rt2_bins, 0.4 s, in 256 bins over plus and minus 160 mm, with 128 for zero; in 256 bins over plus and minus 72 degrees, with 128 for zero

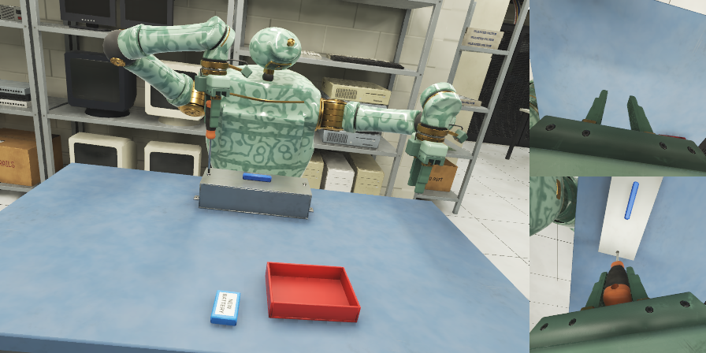R 426 -141 229, 1 0 -100, 88 47 1, 31. L 519 398 149, 0 0 -100, 100 -1 0, 36. Base. Camera 1380 -23 463, -93 4 -36, 0 99 12

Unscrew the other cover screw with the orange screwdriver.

0 129 130 128 128 128 213 255 128 128 128 128 128 128 171 128 128 128
